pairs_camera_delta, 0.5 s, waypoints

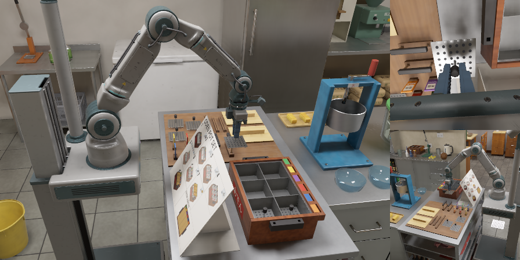R 164 14 1283, -1 85 52, 13 52 -84, 13. Base. Camera 859, 1 -85 -52

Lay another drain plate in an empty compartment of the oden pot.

position x=+107 y=+87 z=-139 rotation rx=-0.3 ry=-0.2 rz=-0.5 grip=-13 | base forward=+0 left=+0 turn_left=+0.0
